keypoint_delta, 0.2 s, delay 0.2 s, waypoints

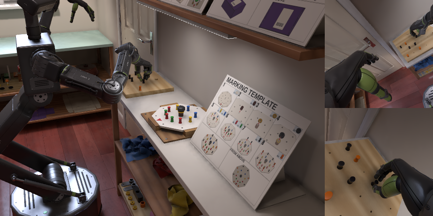R -106 634 1743, 6 100 5, 68 -8 72, 16, tips 15 32 124, 23 62 125, 6 62 126, -10 41 66, -22 39 59. L -446 342 1887, 0 100 0, -92 0 -38, 96, tips 15 12 123, 21 -106 124, 4 -106 125, -13 -107 122, -28 -104 102. Base. Camera 685, 0 42 91, 100 0 0

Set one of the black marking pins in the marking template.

R500510500510499511489501488t500506500i500492500m500491500r500500500l500500500 L500500500500500500500500500 B500500500
